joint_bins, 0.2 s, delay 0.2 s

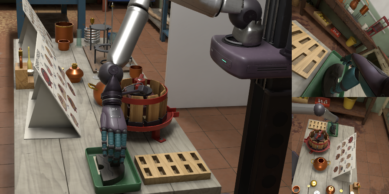R joints 6 76 40 77 1 25 -91, 566 287 75, 9 4 -100, -2 100 4, 89, tips 15 -4 125, 21 103 125, 4 97 127, -12 98 123, -29 96 107. Torso joints 772. Base. Camera 832 1543 799, -25 -89 -39, -97 24 6

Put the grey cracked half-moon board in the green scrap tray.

141 105 135 153 131 127 132 255 128 128 128 128 128 128 128 128 128 128 128 128 128 128 128 128 128 128 128
